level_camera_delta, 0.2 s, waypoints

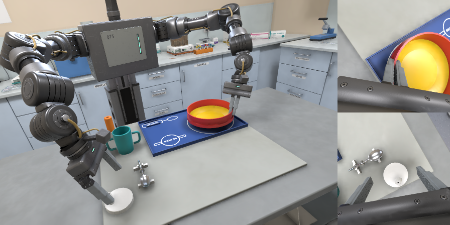R -194 376 378, 40 91 2, 6 0 -100, 104. L 225 395 733, -30 88 -37, -90 -14 41, 4. Base. Camera 466, -5 45 89, 99 11 0

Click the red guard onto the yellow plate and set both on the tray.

R500500500 L499505499501500503496 B500500500
